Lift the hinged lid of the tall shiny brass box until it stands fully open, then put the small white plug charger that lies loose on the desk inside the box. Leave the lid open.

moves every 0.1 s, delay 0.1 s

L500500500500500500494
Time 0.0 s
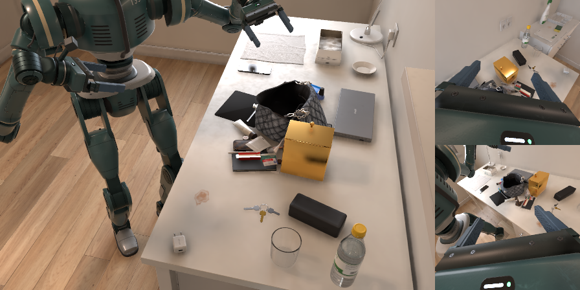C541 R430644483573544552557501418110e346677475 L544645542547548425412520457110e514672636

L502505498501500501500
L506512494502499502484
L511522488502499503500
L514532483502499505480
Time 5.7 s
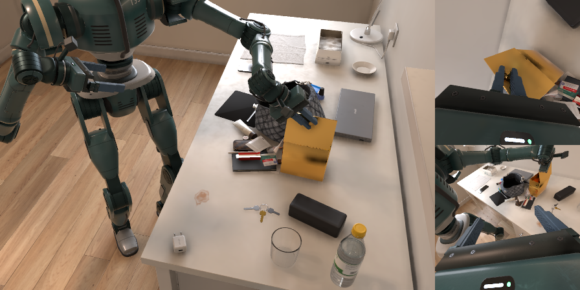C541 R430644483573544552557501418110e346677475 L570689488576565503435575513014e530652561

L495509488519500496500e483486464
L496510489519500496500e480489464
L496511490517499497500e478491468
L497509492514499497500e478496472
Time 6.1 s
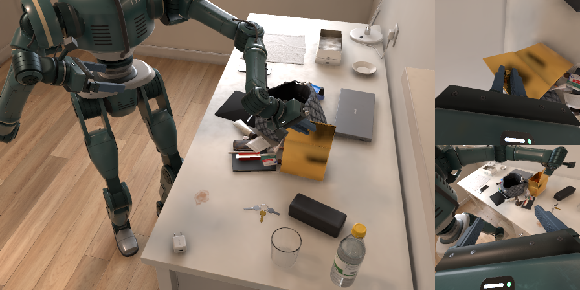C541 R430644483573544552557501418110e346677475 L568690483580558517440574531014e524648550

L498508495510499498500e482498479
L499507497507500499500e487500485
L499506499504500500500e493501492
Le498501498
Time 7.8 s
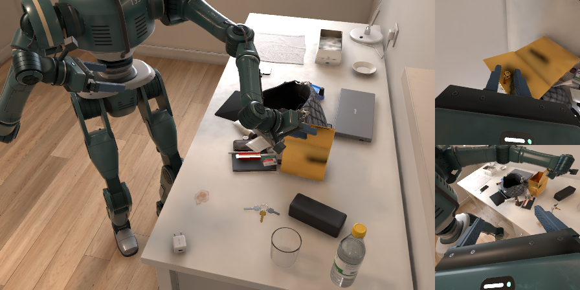C541 R430644483573544552558501418110e346677474 L568691481582551525443572540028e516646540

L481504479491504507500e497492494
L475501472488503509513e493495492
L467503469486501511500e490498491
L464506471485500513505
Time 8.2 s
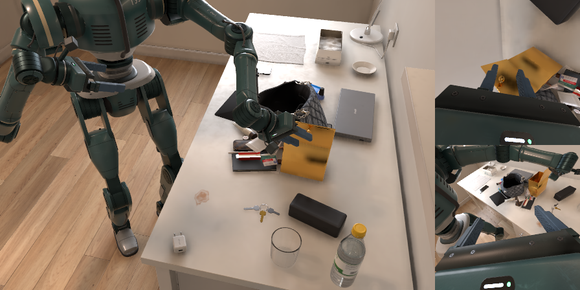C541 R430644483573544552558501418110e346677475 L561692473578560516439571535041e514644538

L460508474485500513500
L457510477485499512503
L454512478485499512500
L452512479484499513504
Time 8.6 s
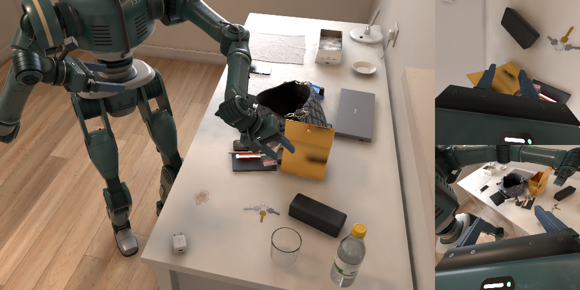C541 R430644483573544552558501418110e346677474 L542696461565576500425564517049e511645535

L450512480484498513500
L449513481485498512503
L447512480485498512500
L446512480485498512504
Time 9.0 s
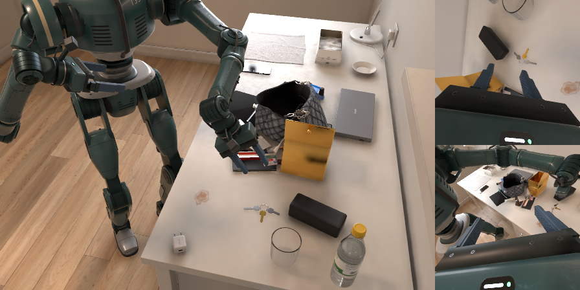C541 R430644483573544552558501418110e346677474 L521701452550585483414552502056e509649535

L446511479484498512500
L446512479484498513503
L447511478485498513500
L448511478485498512500
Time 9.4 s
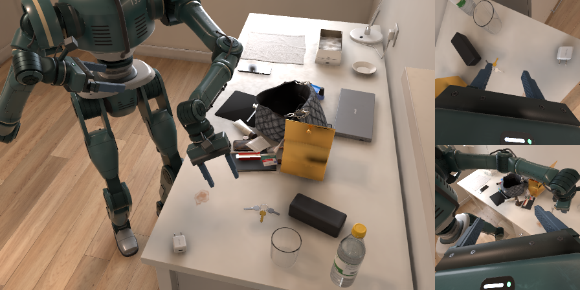C541 R430644483573544552558501418110e346677474 L501705445538587467408537491063e506654533

L449511478485497512500
L451511478484497512500e479520496
L458512478485497512500
L465512480486497511500
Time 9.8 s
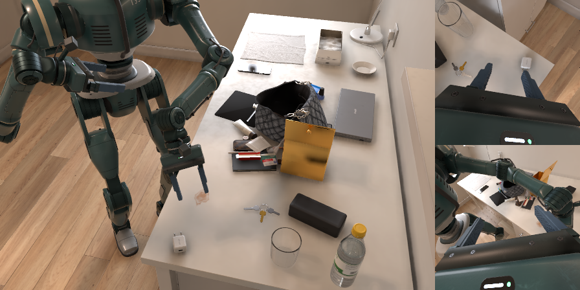C541 R430644483573544552558501418110e346677475 L478710434523582448403515480063e495662531

L477511485489498508500
L487509491492499506500e496507502
L496505496495499503500e501502501
hold
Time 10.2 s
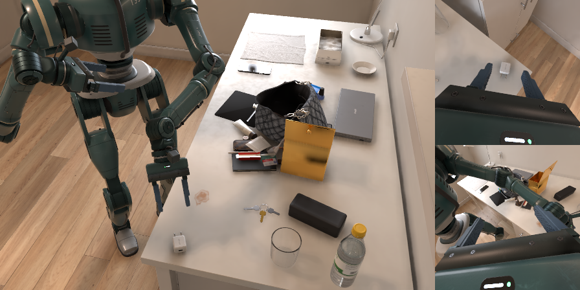C541 R430644483573544552558501418110e346677475 L469715429516576437403501476063e492666531

L500500500
hold
hold
R500504500e500504500 L500504500e500504500
R500511500e500511500 L500512500e500512500
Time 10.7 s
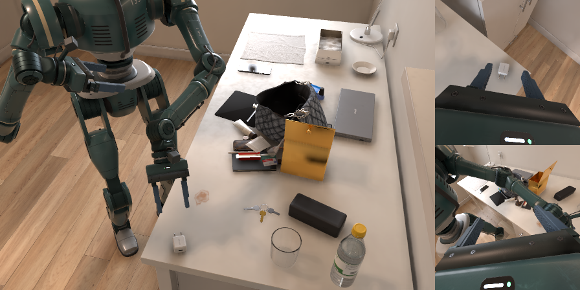C541 R430644483573544552558501418110e346677474 L469715429516575436403500475063e493666531

R500520500e500519501 L500520500e500520500
R500525500e499524502 L500525500e500523501
R500526500e498525502 L499526500e499524500
R500524500e499523501 L499524500e500523500
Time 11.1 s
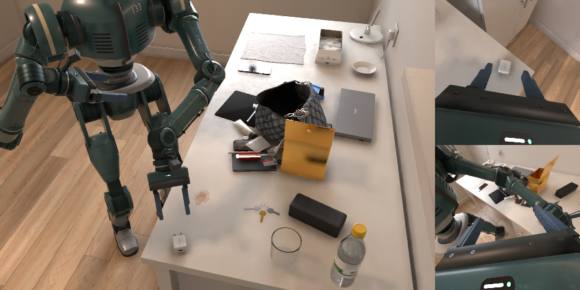C541 R430653483573544552557501418110e345684475 L469724429516576437403500475063e492672531

R500518500e502520498 L500518500e502521500
R500509500e502512497 L501509500e502513500
hold
R500500500
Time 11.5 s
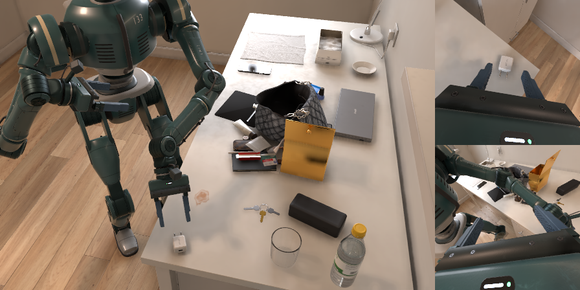C541 R430659483573544552558501418110e346692474 L469730429516575436403500475063e493681531

hold
hold
L501509497500501500500
L502518494500501500494
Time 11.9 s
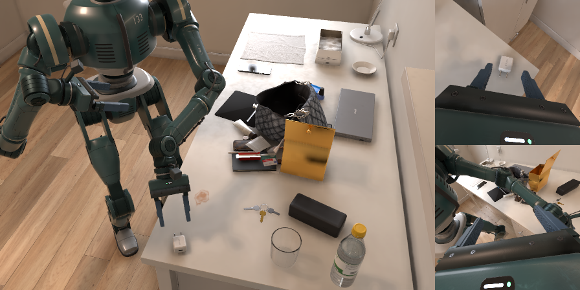C541 R430659483573544552558501418110e346692474 L469730429516575436403500475063e493681531

L504525491500502500500
L504526490500502500491
L503522491e484500494
L502516493e487496493
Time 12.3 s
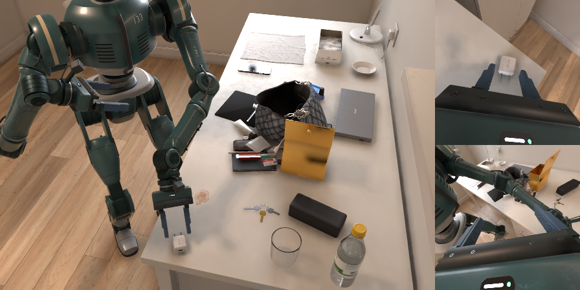C541 R430659483573544552558501418110e346692474 L471741425515576436402500478052e486682529

L502507496e494496495
hold
L500500500
L500500500500500500472
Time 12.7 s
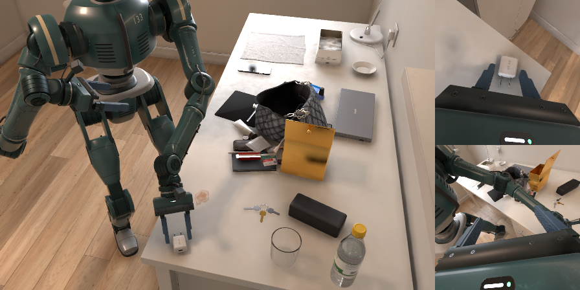C541 R430659483573544552558501418110e346692474 L471743424515576436402500478052e484681528

hold
hold
hold
hold
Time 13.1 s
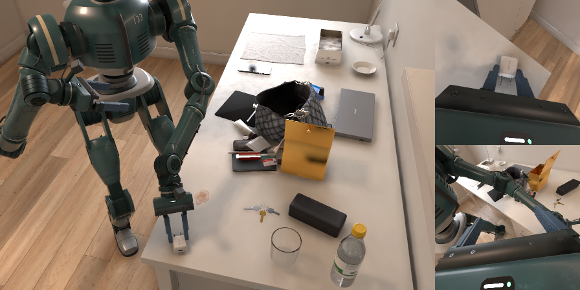C541 R430659483573544552558501418110e346692474 L471743424515576436402500478035e484681528

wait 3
L501496501500497502500
L503491503500493503500
L509486507500489505500
L514484513500486507500
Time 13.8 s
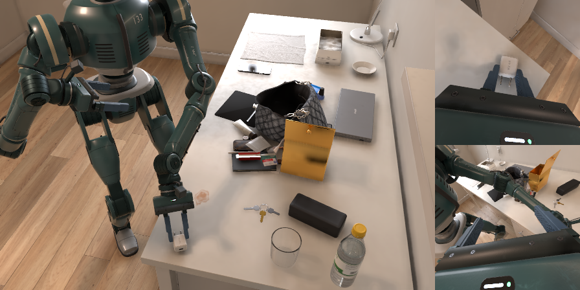C541 R430659483573544552558501418110e346692474 L471741424516576437404498474035e485681528

L519483518499483508500
L522483522499482508500
L524485525500482508500
L526486527500483508500
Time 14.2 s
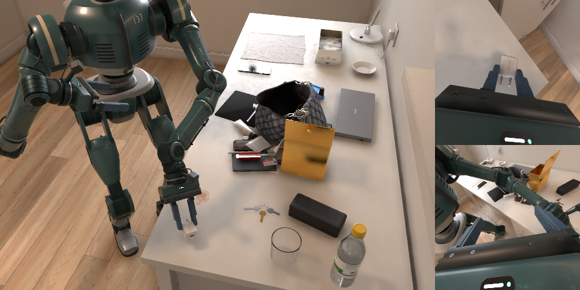C541 R430659483573544552558501418110e346692474 L479734431522577440413488453035e495681533

L526487528500483508500
L527487529500482508500
L527487529501482508500
L527488531501482508500
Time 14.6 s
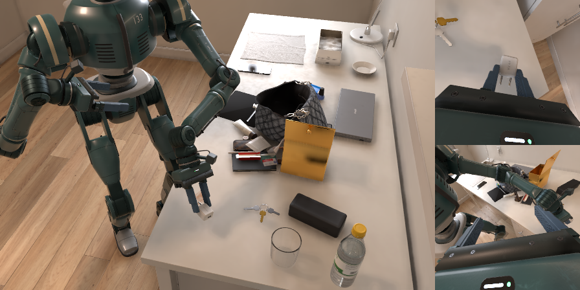C541 R430659483573544552558501418110e346692474 L489728443527580446429479433035e506682540

L527488532500482508500
L526488532500481508500
L526487531500482508500
L525487531501482507500
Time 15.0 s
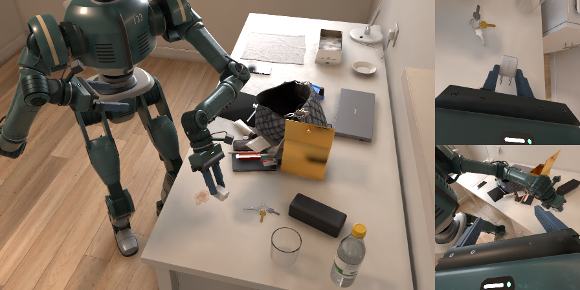C541 R430659483573544552558501418110e346692474 L500723456531583454452471417035e514683549

L525487532501482507500
L524487532500482508500e516496520
L524487532500482508500
L524486532501482507500
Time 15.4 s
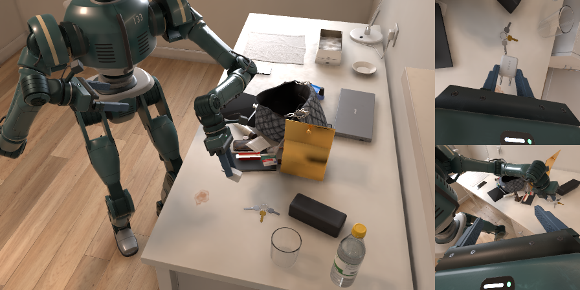C541 R430659483573544552558501418110e346692474 L512716470533587463482467407035e523682560

L524486531501482507500
L524486531500482507500
L524486530500482508500
L523485530501482508500
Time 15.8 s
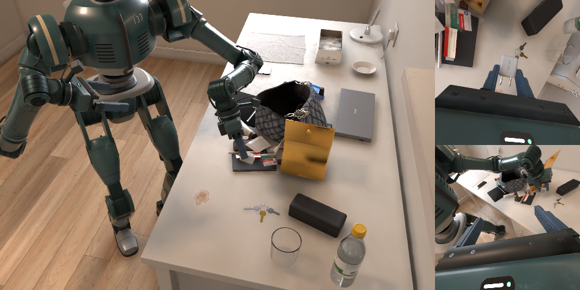C541 R430659483573544552558501418110e346692474 L521711482532590471506467406035e526681566

L523485529501482507500e511490517
L524486528501482507500e513484518
L525486526501482507500e512484518
L526486524501482507500e509487515
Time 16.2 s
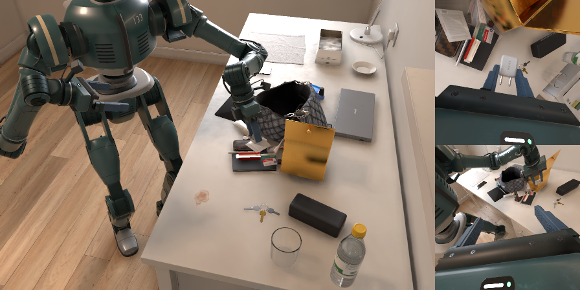C541 R430659483573544552558501418110e346692474 L530705494529593479534470411035e531677575

L527487522501482507500e509484514
L528488520501482508500e509482513
L529489517501482508500
L530491514501482507500e505487505
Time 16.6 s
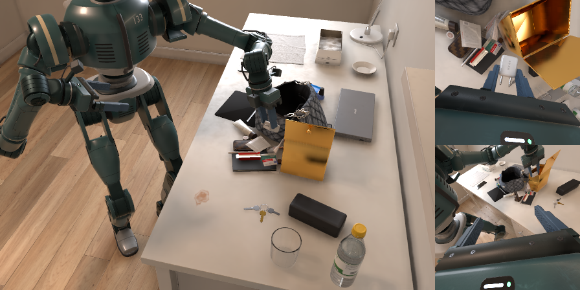C541 R430659483573544552558501418110e346692475 L541699503523596487558476423035e535671581

L532492509501482507500e504486501
L535493506501482507500e503486495
L535497501501482507500
L535499498501482507500
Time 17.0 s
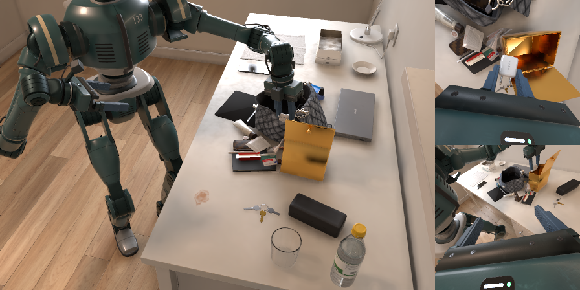C541 R430659483573544552557501418110e346692474 L555696508515599494579485440035e537665582

L535501494501483507500
L533502492501485506500
L526503492501488504500
L518502494501492502500
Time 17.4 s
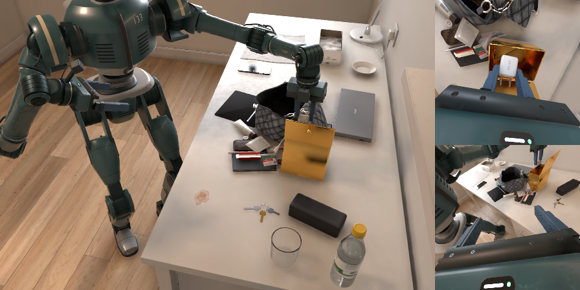C541 R430659483573544552557501418110e346692474 L569696506505600499592495461035e536661572

L509501497500496501500
hold
L500500500
hold
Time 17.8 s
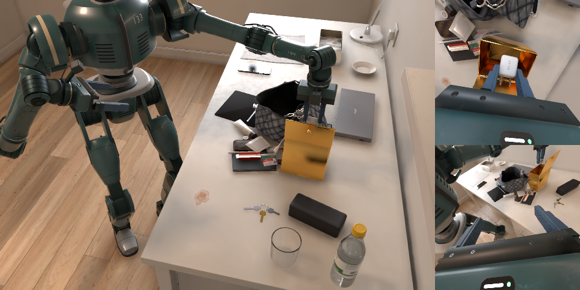C541 R430659483573544552557501418110e346692474 L574697505502600499595497469035e534659567

L500501500
L500509499
L501519499
L501529499500501499500
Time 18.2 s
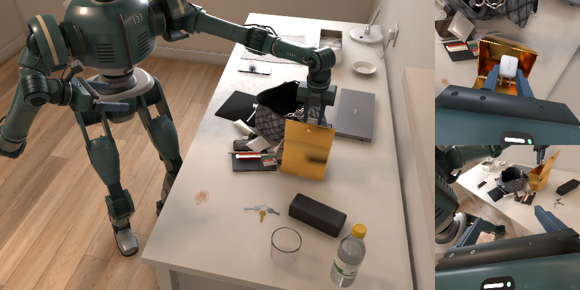C541 R430659483573544552558501418110e346692474 L574699504503600499595497469035e534660567

L501534499
L501537500500501499500
L501537500
L501538500
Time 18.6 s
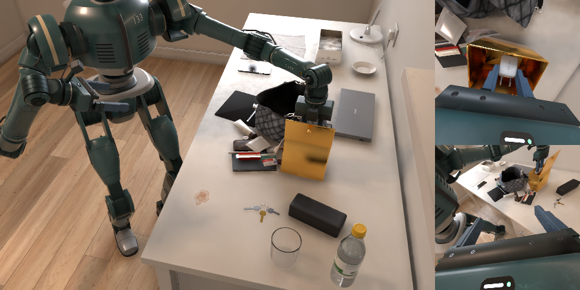C541 R430659483573544552558501418110e346692474 L574714504504600500594496467035e533665568

L501537500
L500536500
L501534500
L500527500
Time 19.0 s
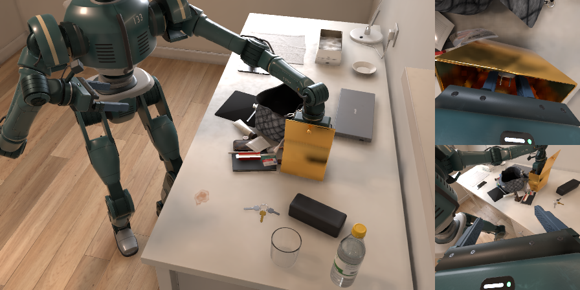C541 R430659483573544552558501418110e346692474 L575729504504600500594496467035e531671567

L500520500
L501514500500500499500
L500511500
L500507500
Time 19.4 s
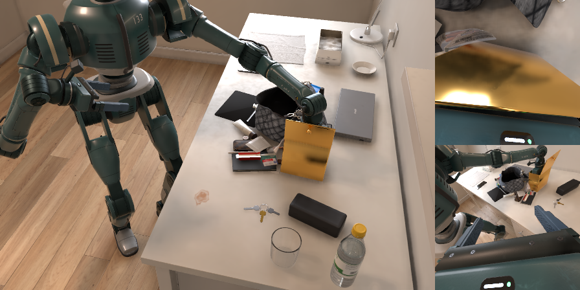C541 R430659483573544552558501418110e346692474 L575738504504600500594496467035e529674565

L500502500
hold
hold
L500500500
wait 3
L500501500500500500518
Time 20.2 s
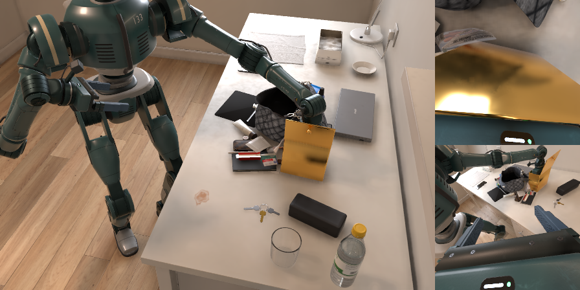C541 R430659483573544552558501418110e346692474 L575738504504600500594496467035e529674565

hold
hold
hold
L500496500
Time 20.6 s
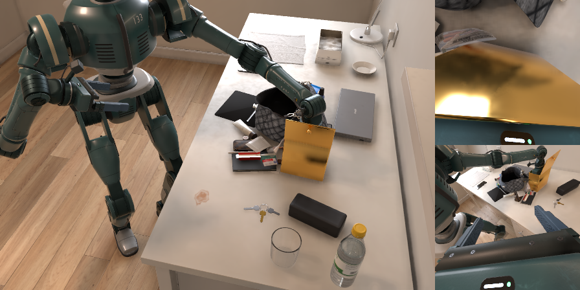C541 R430659483573544552558501418110e346692474 L575738504504600500594496467053e529674565

L500488500
L500476500
L499462500
L499451500500500501500
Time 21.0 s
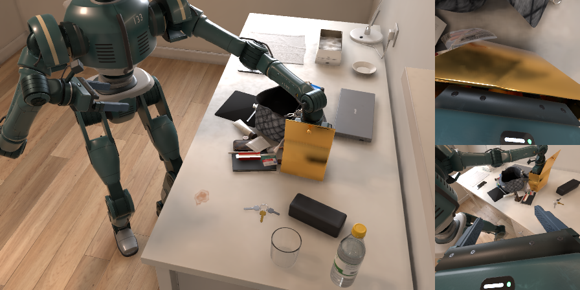C541 R430659483573544552558501418110e346692474 L575731504505600500594496467053e530673567

L499446499
L499445500500500500505
L498444500499500498500
L496446503496500496514
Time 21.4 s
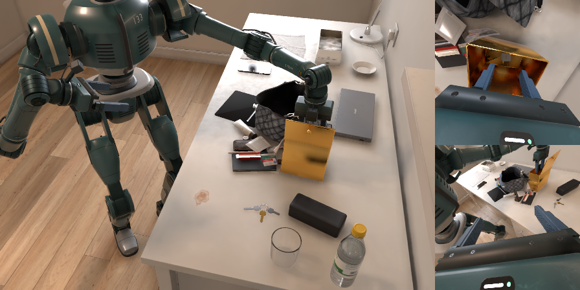C541 R430659483573544552558501418110e346692474 L574709504505600499594495467057e533665568

L489451509493500492500
L481458516491500489510
L474466521491500488500
L472473522492500490504
